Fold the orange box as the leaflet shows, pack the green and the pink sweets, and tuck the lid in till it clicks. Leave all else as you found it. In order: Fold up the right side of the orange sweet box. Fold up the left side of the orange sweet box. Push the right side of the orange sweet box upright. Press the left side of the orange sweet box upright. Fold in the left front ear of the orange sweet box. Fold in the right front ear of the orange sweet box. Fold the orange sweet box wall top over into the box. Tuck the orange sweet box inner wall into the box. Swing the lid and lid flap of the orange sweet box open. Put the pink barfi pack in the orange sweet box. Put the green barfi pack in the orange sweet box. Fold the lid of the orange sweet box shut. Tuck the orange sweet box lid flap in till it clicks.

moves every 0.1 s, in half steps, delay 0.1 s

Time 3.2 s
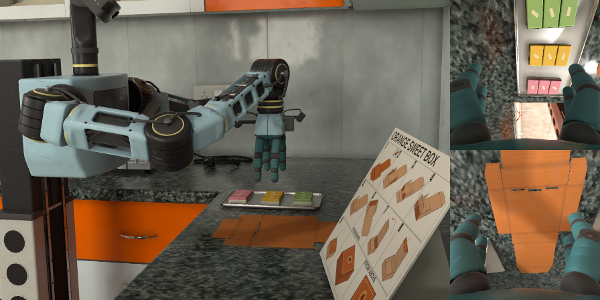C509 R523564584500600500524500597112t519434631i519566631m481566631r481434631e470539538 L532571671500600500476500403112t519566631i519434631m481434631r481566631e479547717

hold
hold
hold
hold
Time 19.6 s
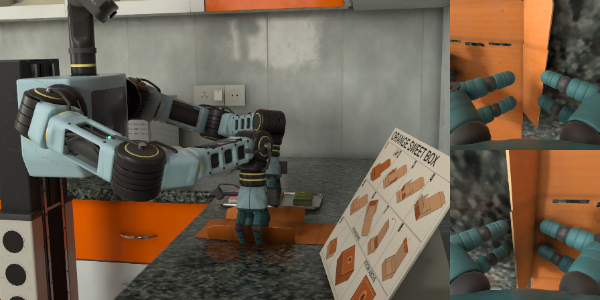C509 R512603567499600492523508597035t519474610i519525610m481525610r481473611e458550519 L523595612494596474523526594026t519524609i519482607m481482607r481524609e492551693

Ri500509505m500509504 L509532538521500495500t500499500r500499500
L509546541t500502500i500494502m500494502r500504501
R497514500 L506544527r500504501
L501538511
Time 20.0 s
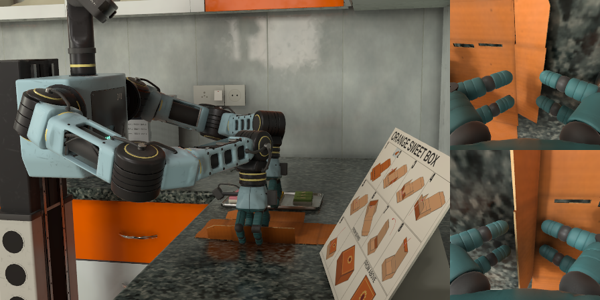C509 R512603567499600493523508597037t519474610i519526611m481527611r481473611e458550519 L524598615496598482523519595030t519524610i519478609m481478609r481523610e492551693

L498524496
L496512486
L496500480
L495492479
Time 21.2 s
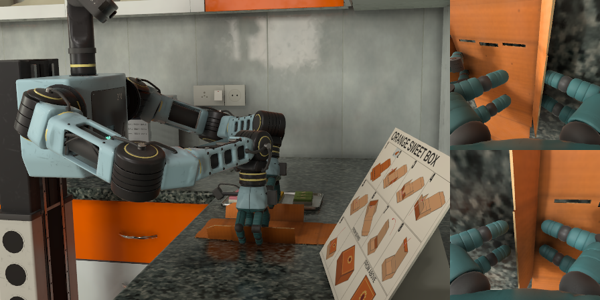C509 R512603567499600493523508597036t519474610i519526611m481526611r481473611e458550519 L522595607492594466522535591037t519527611i519474611m481474610r481527611e492553693

L488502451465500509500
L491514454466500507500t500499499
L493514466475500504500
Ri500509505
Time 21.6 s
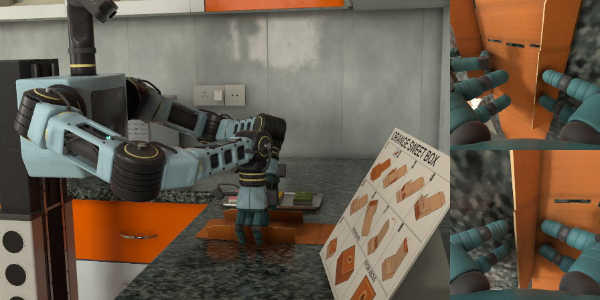C509 R512603567499600493523508597036t519474610i519526611m481526611r481473611e458550519 L520594599487585450520552583038t519527612i519474611m481474610r481527611e490556693

L497506492
hold
hold
hold
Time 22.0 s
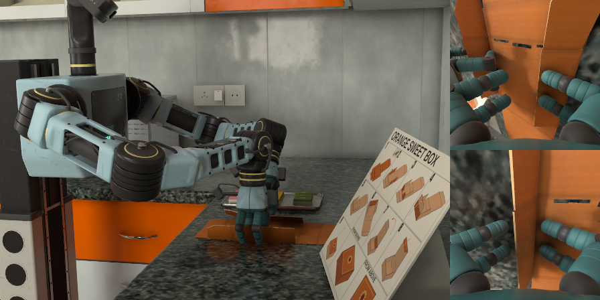C509 R512603567499600492523508597036t519474610i519526611m481526611r481473611e458550519 L519594597487582444520557580036t519526610i519474611m481474610r481526610e489558693

R499496501t500504499i500501501m500500501r500503498 L497504494
R501482501499500499500i500498499m500498499 L497502494
R516480501501500493500m500497498r500503498 Lr500501501
R537482498505500486500t500506499i500498498m500498498r500504499 Lt500501501
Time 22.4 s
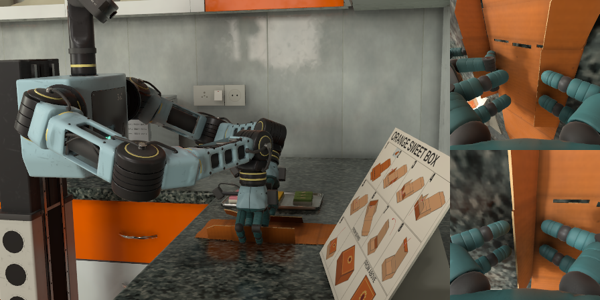C509 R512602567498600492523508597034t519477610i519526611m481526611r481475610e458550519 L519595597487582444520557580036t519526610i519474611m481474610r481526610e489558693

R568490496509502481500i500498499m500497499r500505500
R589496497510502480500t500505500i500497499m500496500r500505500
R578498497t500499500i500496500m500495500r500505500
R548500498504500490500i500494500m500495500r500505500 Lr500501501
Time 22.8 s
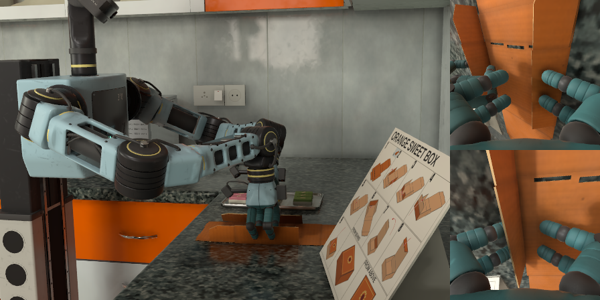C509 R521600567506600496524503597026t519482609i519524610m481523609r481479609e459549520 L519595596487582444520557580037t519527611i519474611m481474610r481526611e489558693

Ri500495500m500495500r500505500
Ri500495500m500495500r500505500
Ri500495500m500495500r500505500
Ri500495500m500495500r500505500
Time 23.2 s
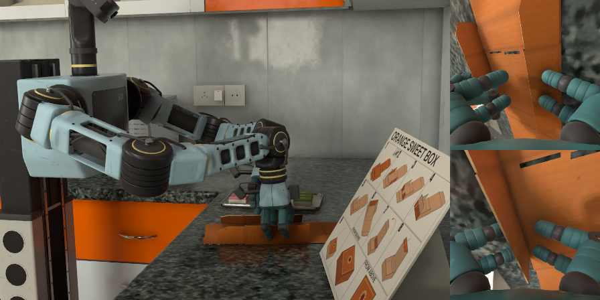C509 R527600566510599497524500597023t519479609i519518609m481517609r481485609e460548522 L519595596487582444520557580037t519527611i519474611m481474610r481526611e489558693

Ri500495500m500495500r500505500
R499498501i500495500m500495500r500499500
Ri500495500m500495500r500499500
Ri500495500m500495500
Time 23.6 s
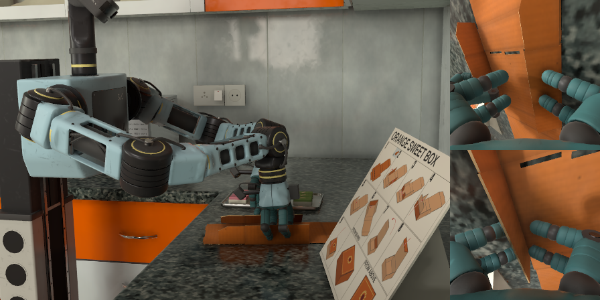C509 R527600566510599497524500597017t519479609i519513609m481512609r481489609e460548522 L519595596487582444520557580037t519527611i519474611m481474610r481526611e489558693

Ri500495500m500495500
Ri500495500m500495500
R497500500t500504498i500496497m500496497r500505497
Rt500509495i500491491m500491491r500512491 Lr500502501
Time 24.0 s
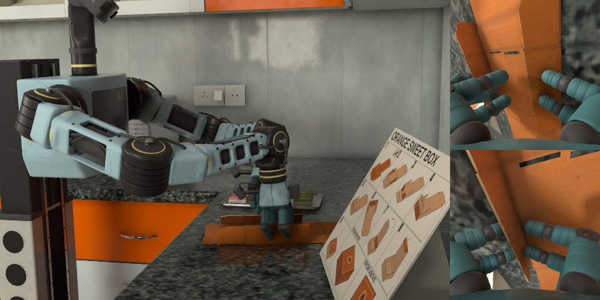C509 R528600567510599497524500597012t519479609i519507609m481506609r481487610e460548522 L519595596487582444520557580037t519527611i519474611m481474610r481526611e489558693

Rr500512491
Rt500507496i500492493m500491492r500511492
Rt500507496i500495496m500489491r500511492
Rt500507495i500495497m500487489r500512491
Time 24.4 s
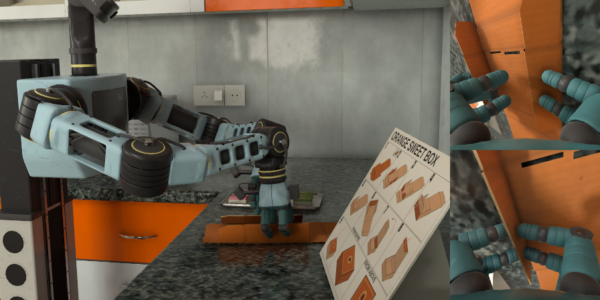C509 R527600566510599497524500597000t519484607i519499602m481505607r481492607e460548522 L519595596487582444520557580037t519527611i519474611m481474610r481527611e489558693

Rt500509493i500494495m500485486r500514488
Rt500510492i500493493m500484483r500515486
Ri500492492m500483483r500516485
hold
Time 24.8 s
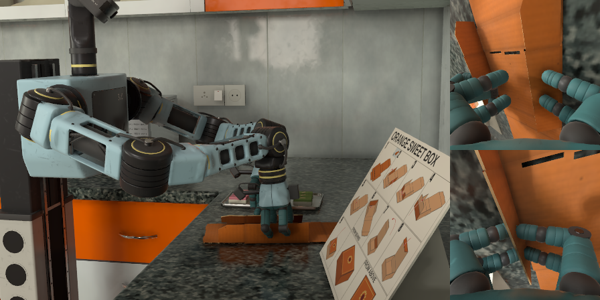C509 R527600567510599497524500597000t519485606i519498602m481505607r481493607e460548522 L519595596487582444520557580037t519527611i519474611m481474610r481527611e489558693

Rr500515486
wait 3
Lr500501500
L499498501501500501500
Ri500491491 L502490515513500498500
L507482534527500494500
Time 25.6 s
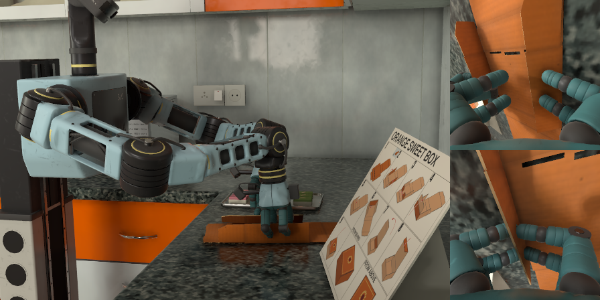C509 R527600567510599497524500597000t519485606i519498602m481504607r481493607e460548522 L519595596487582444520557580037t519527611i519474611m481474610r481527611e489558693

L510484552536494492500
L508488563536484492500
Rt500507495i500493493m500486488r500513490 L496488567528472496500
Rt500505497i500495495m500489491r500510493 L486484560518462498500r500501500
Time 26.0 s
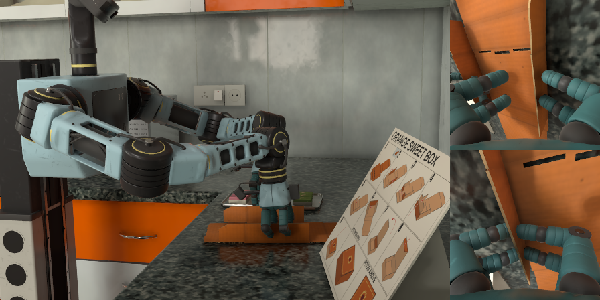C509 R528600567510599497524500597000t519485606i519498602m481504606r481492607e460548522 L521593603491590457519544588037t519527611i519474611m481474610r481527611e491554694

Ri500495494m500489490 L484486542511468499500r500499500
L487492523r500499500
Rr500511492 Lr500499500
Lr500501500
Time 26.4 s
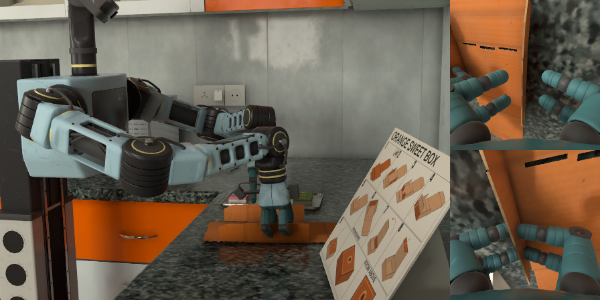C509 R527600567510599497524500597000t519485606i519499602m481504607r481492607e460548522 L519591611499593464504536593037t519527611i519474611m481474610r481526611e489552700

Lr500501500
Ri500494493
L500500497
L509508487503502500500
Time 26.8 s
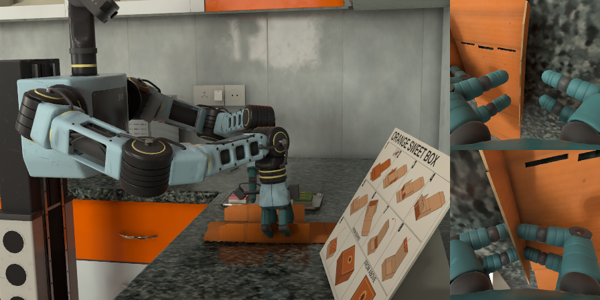C509 R527600567510599497524500597000t519485606i519499601m481504607r481492607e460548522 L519591611499593464503536593037t519527611i519474611m481474610r481527611e489552700

L521518476507506498500
L531526469510506498500
L532526462508508500500
L523508456494504500500
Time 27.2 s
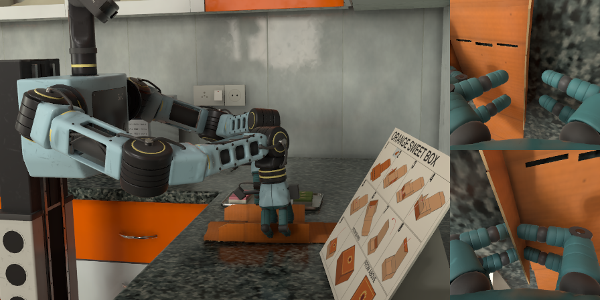C509 R527600567510599497524500597000t519485606i519499601m481504607r481492607e460548522 L523594608498595467506533594037t519527611i519474611m481474610r481527611e491552695

Ri500494492 L510492450479502500500
Rt500504498 L500484446467500500500
L496488448465500500500
L496500448463500502500
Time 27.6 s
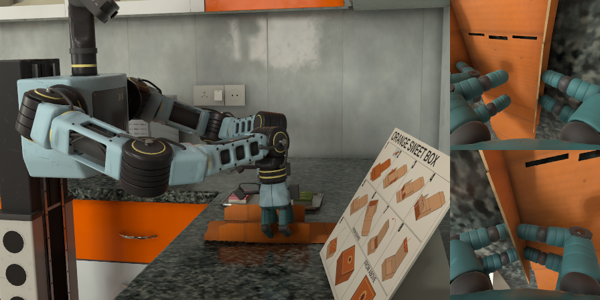C509 R527600566510599497524500597000t519485606i519499601m481504607r481492607e460548522 L525594600496591459507541591037t519527611i519474611m481474610r481527611e492554690

L495512452466500502500
Rt500505497i500493491m500488489r500512491 L497514465475500501500
Rt500507496i500492490m500486487r500513489 L496510480484500499500
Rt500508494i500490488m500484485r500515487
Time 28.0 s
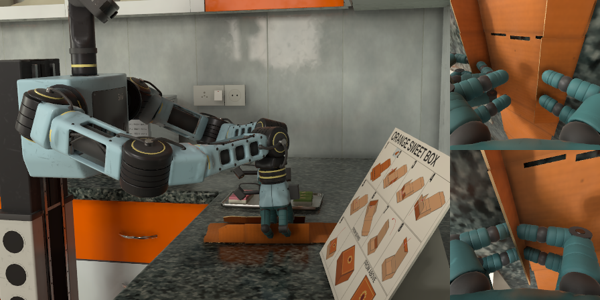C509 R527601566510599497524500597000t519485607i519499601m481504607r481492607e460548522 L524595593495583444506556583037t519527611i519474611m481474610r481526611e490558690

Rt500509494i500490487m500484484r500516486
hold
L497502497
hold
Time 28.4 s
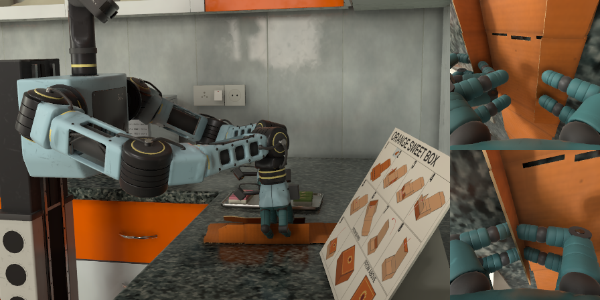C509 R527601566510599497524500597000t519485607i519498601m481504607r481492607e460549522 L524595592495582443506557582036t519526611i519474611m481474610r481526611e490559690

hold
L497504497
L497506494
hold
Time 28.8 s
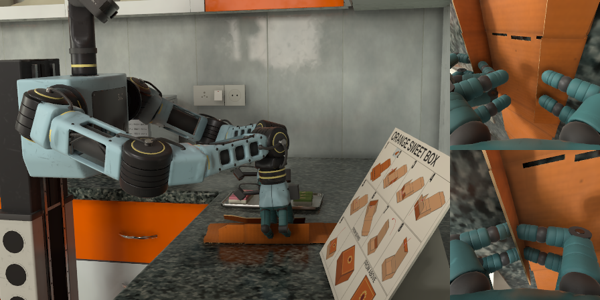C509 R527601566510599497524500597000t519485607i519498601m481504607r481492607e460549522 L524595592495582443506557582036t519526611i519474611m481474610r481526611e490559690

Lr500501501
hold
hold
hold
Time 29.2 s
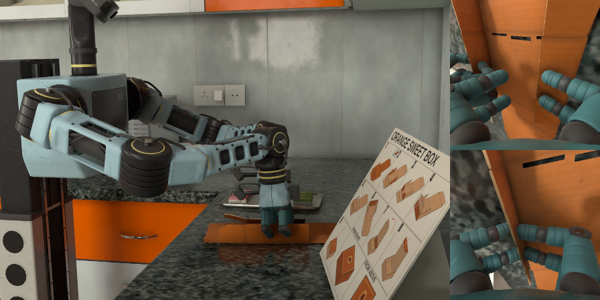C509 R527601566510599497524500597000t519485607i519498601m481504607r481492607e460549522 L524595592496582443506557582036t519526611i519474611m481474610r481526611e490559690

Ri500490486
hold
hold
Lt500501501
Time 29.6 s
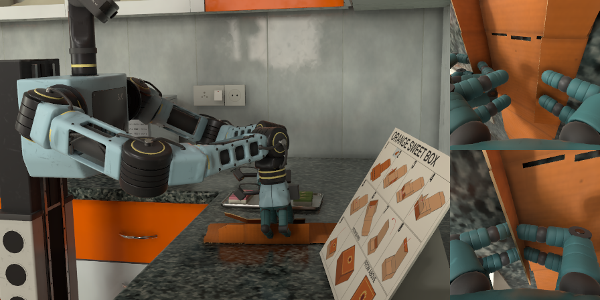C509 R527601566510599497524500597000t519485607i519498601m481504607r481492607e460549522 L524595592496582443506557582036t519526611i519474611m481474610r481526611e490559690

hold
hold
Lr500501501
hold
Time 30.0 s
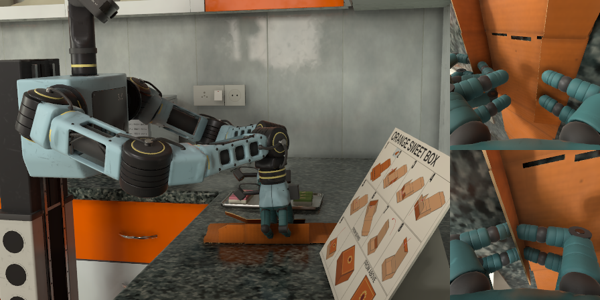C509 R527601566510599497524500597000t519485607i519498601m481504607r481492607e460549522 L524595592496582443506557582037t519526611i519474611m481474610r481526611e490559690

hold
hold
Rt500508495i500490485r500516487
hold
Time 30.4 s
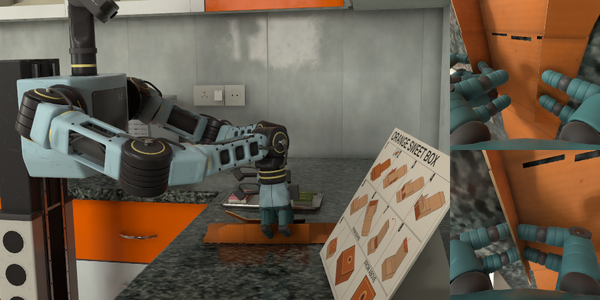C509 R527601566510599497524500597000t519485607i519498601m481504607r481492607e460549522 L524595592496582443506557582037t519527611i519474611m481474610r481527611e490559690

Lr500501501
hold
hold
hold
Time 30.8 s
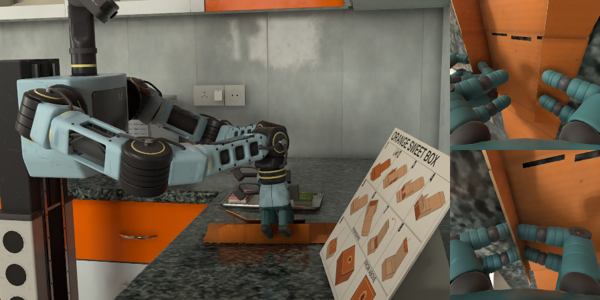C509 R527601566510599497524500597000t519485607i519498601m481504607r481492607e460549522 L524595592496582443506557582037t519527611i519474611m481474610r481527611e490559690

hold
hold
hold
Ri500490484m500484485
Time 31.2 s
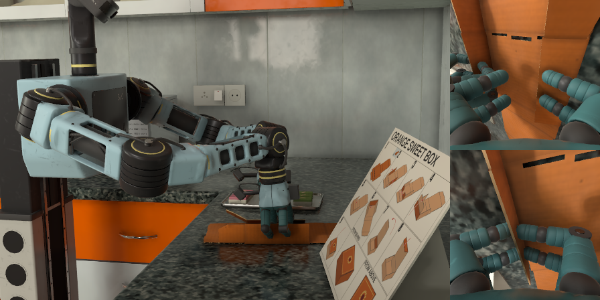C509 R527601566510599497524500597000t519485607i519498601m481504607r481492607e460549522 L524595592496582443506557582037t519527611i519474611m481474610r481527611e490559690

hold
L497502500
L497500503503500500500
L499490516514500499500
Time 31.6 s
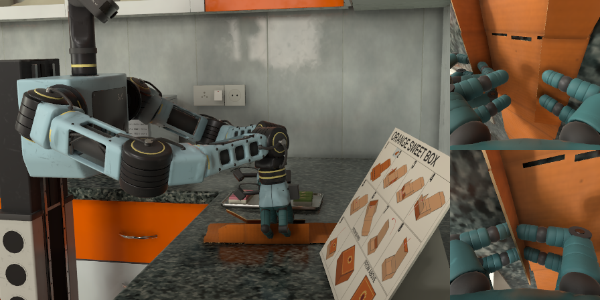C509 R527601566511599497524500597000t519485607i519498601m481504607r481492607e460549522 L524595592496582443506557582037t519527611i519474611m481474610r481527611e490559690

L503478530525500499500
L503478530525500499500
Rt500505498i500491487m500487489r500512491 L501484520
Rt500503499i500493488m500489491r500510493 Lr500500499
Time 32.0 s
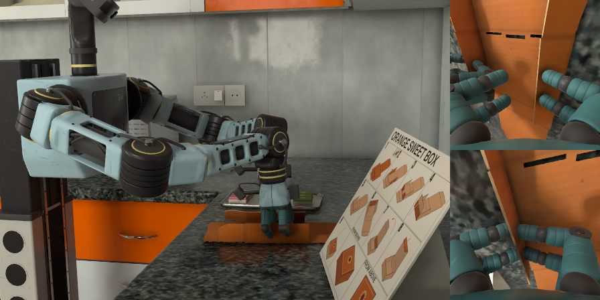C509 R527600567510599497524500597000t519485607i519498601m481504607r481492607e460548522 L525593595496587452507549587037t519527611i519474611m481474610r481527612e491556689

Lr500499499
Lt500499499
Ri500493489
Rt500504498
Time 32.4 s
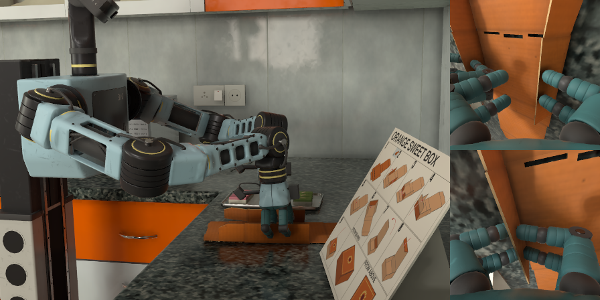C509 R527600567510599497524500597000t519485607i519498600m481504607r481491608e460548522 L525593596496588454507547588037t519527611i519474611m481474610r481527611e492555689

Rt500502499i500496495m500494495r500506496 L498498511504496498500
Rt500501500i500499500m500499500r500501500 L495500536515490498500e501484517
R499498499500498500500t500498500i500502500m500502500r500498500 L486496557523478499500
R498498496500492500500t500496500i500504501m500504500r500496500 L469488567521466500500
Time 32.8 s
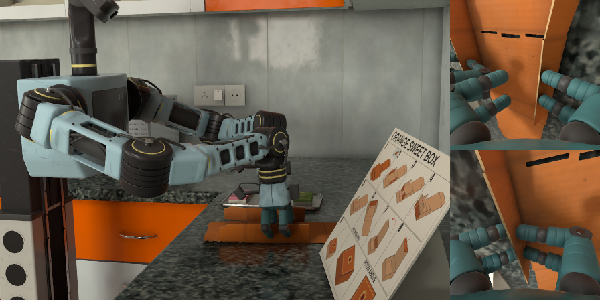C509 R527600566510599497524500597000t519484608i519499600m481504608r481490609e460548522 L525593599498590457505543590036t519526611i519474611m481474610r481527611e492555690

R500498494500486500500t500492501i500514503m500514500r500489500 L463482559513464501500
R498498493500482500500t500492501i500519506m500518500r500488499 L469484537507474501500
R500498492500480500500t500497501i500517507m500514501r500491500
R498500490500480500500t500501500i500511505m500507501r500496500
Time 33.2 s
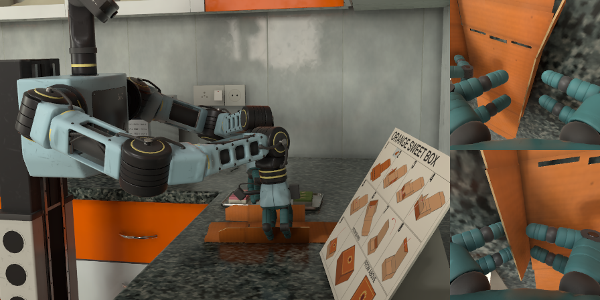C509 R528600566510599498517500598019t519477608i519512604m481517608r481481609e460548522 L520591607505593464489537592036t519526611i519474611m481474610r481527611e490552697

R505500491500482500500i500506504
R515500492t500502500
R527498494i500502501
R534498495
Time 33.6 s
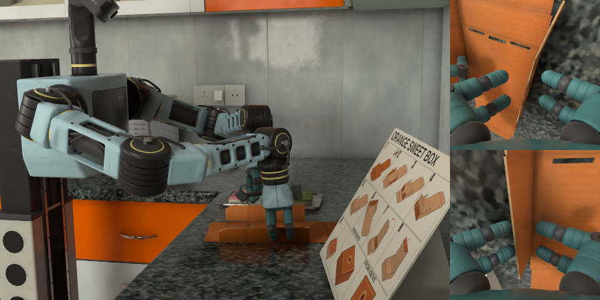C509 R529600564510599499509500600025t519479608i519520609m481522609r481478609e460548521 L520590608505593465488536593036t519526611i519474611m481474610r481527611e490552697

R532500497
hold
R510498498
hold
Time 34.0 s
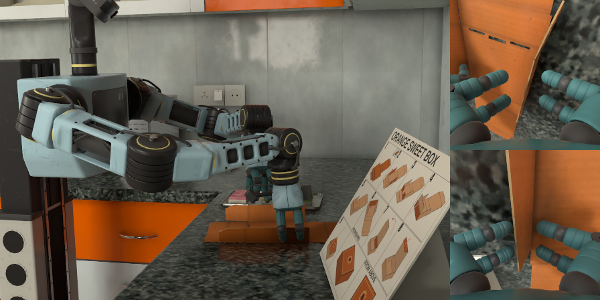C509 R534601564510600499508500600026t519479609i519521609m481522609r481478609e462547525 L520590608505593465488536593036t519526611i519474611m481474610r481527611e490552697

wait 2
L499500501
R499500501t500504500i500495500m500495500r500505500
R497500503
R499500504t500504500m500495500 L497498500
